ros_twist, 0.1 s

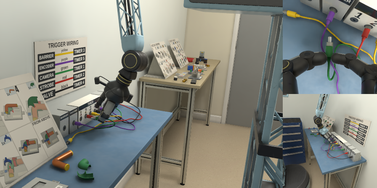R 542 -167 929, 45 7 -89, 32 -94 9, 7, tips 0 -18 158, 30 105 171, 0 13 161, -30 105 171. Camera 48 921 1350, 28 -93 -25, -95 -30 6

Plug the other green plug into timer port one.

twist: {linear: {x: 0.092, y: -0.072, z: -0.055}, angular: {x: 0.04, y: 0.01, z: -0.94}}
gripper: {position: 0.000}
thumb: {thumb_x: 0.000, thumb_y: 0.000, thumb_z: 0.000}
index: {index_x: 0.000, index_y: 0.000, index_z: 0.000}
middle: {middle_x: 0.000, middle_y: 0.000, middle_z: 0.000}
ring: {ring_x: 0.000, ring_y: 0.000, ring_z: 0.000}
